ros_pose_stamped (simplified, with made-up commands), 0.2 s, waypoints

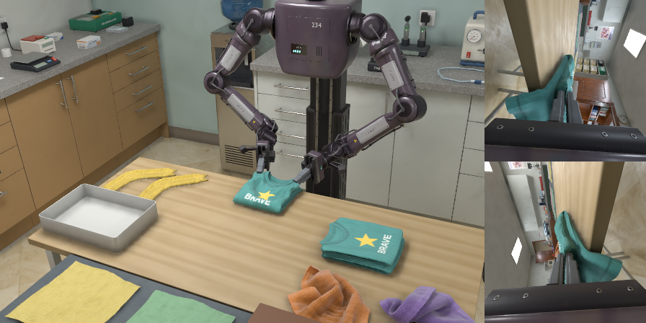R 421 -73 40, 94 30 -17, -16 -5 -99, 2. L 426 75 37, 94 -31 -17, 16 -5 99, 4. Base. Camera 1908 681 985, -77 -43 -47, -46 89 -5
right_pose: {position: {x: 0.4212, y: -0.0726, z: 0.0400}, orientation: {x: -0.618, y: 0.449, z: -0.379, w: 0.523}}
right_gripper: {position: 0.0024}
left_pose: {position: {x: 0.4261, y: 0.0748, z: 0.0368}, orientation: {x: 0.618, y: 0.448, z: 0.378, w: 0.524}}
left_gripper: {position: 0.0035}
base: {forward: 0.0000, left: 0.0000, turn_left: 0.000}

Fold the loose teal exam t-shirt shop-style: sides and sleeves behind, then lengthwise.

right_pose: {position: {x: 0.4209, y: -0.0727, z: 0.0403}, orientation: {x: -0.619, y: 0.451, z: -0.378, w: 0.520}}
right_gripper: {position: 0.0032}
left_pose: {position: {x: 0.4258, y: 0.0753, z: 0.0373}, orientation: {x: 0.619, y: 0.448, z: 0.380, w: 0.522}}
left_gripper: {position: 0.0033}
base: {forward: 0.0008, left: -0.0001, turn_left: 0.000}
